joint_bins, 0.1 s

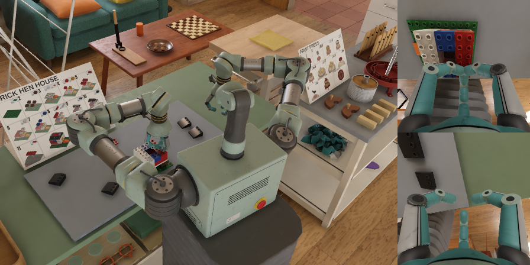R joints 110 56 -109 107 -112 102 -41, 469 -319 949, 0 0 -100, -54 -84 0, 32, tips 0 -24 132, 21 12 133, -21 12 132. L joints 94 18 -89 113 -123 110 9, 415 16 933, 3 -1 -100, 63 -77 3, 0, tips 0 6 131, 5 -3 131, -6 -3 131. Torso joints 316. Base. Camera -549 553 1965, 61 -46 -65, -56 -83 6

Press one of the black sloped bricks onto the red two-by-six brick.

128 128 128 128 128 128 128 58 128 128 128 128 128 128 128 128 128 128 128 128 128 128 128 128 0 128 131 131 132 126 132 124 126 132 128 128 128 128
